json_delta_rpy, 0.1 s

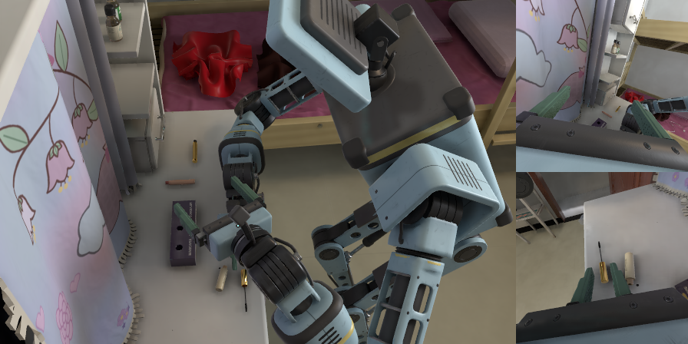R 415 156 789, 5 82 -58, 100 -5 0, 30. L 482 204 1102, 46 -88 -7, -89 -46 -3, 110. Base. Camera 483 800 1805, -10 -67 -73, -99 13 2

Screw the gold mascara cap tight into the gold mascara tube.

{"right": {"position": {"x": -0.1, "y": 1.8, "z": -5.3}}}
